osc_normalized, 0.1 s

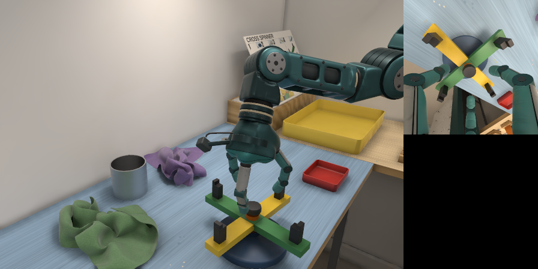R 397 397 140, 3 -18 -98, 15 -97 18, 83, tips 0 -54 153, 41 24 153, -41 24 153. Camera 166 890 487, 54 -74 -39, -81 -59 0

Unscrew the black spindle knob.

[0.000, -0.006, -0.007, 0.005, -0.004, -0.023, -0.05, 0.000, 0.000, 0.000, 0.029, 0.020, 0.006, -0.029, 0.020, 0.006]
